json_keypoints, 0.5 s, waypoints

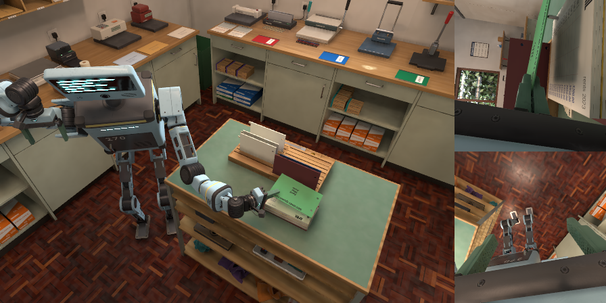R 382 -202 434, 0 0 -100, 0 -100 0, 110. L 518 677 115, -32 94 -9, -5 -11 -99, 1. Base. Camera 1314 334 1166, -72 11 -69, 15 99 0
{"right": {"points": [381.9, -201.6, 554.1, 381.9, -136.5, 434.1, 381.9, -266.5, 434.1]}, "left": {"points": [555.6, 563.9, 125.6, 517.1, 676.2, 104.9, 518.1, 678.4, 125.9]}, "base": [0.0, 0.0, 0.000]}

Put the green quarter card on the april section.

{"right": {"points": [381.8, -201.9, 554.0, 381.7, -136.9, 434.0, 381.8, -266.9, 434.0]}, "left": {"points": [556.1, 561.0, 115.6, 517.2, 673.4, 96.4, 518.3, 675.3, 116.4]}}
